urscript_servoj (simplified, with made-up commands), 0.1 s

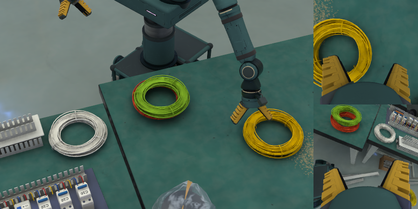R joints -12 30 -11 129 91 29 0, 490 -33 219, 31 69 -66, 93 -8 35, 87. L joints 44 47 -31 79 54 21 124, 376 763 83, 29 34 -90, 77 -64 0, 87. Torso joints 130. Camera 1498 1326 1443, -51 -47 -72, -67 74 -1
right: servoj([-0.2058, 0.5315, -0.1959, 2.2502, 1.5921, 0.5111, 0.0047])
right: rq_move(1)
left: servoj([0.7739, 0.8122, -0.5451, 1.3872, 0.9478, 0.3642, 2.1634])
left: rq_move(1)
set_torso([0.130])

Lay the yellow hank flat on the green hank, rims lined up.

right: servoj([-0.2054, 0.5304, -0.1961, 2.2513, 1.5919, 0.5116, 0.0041])
left: servoj([0.8096, 0.8924, -0.5183, 1.3134, 0.9699, 0.3533, 2.1570])
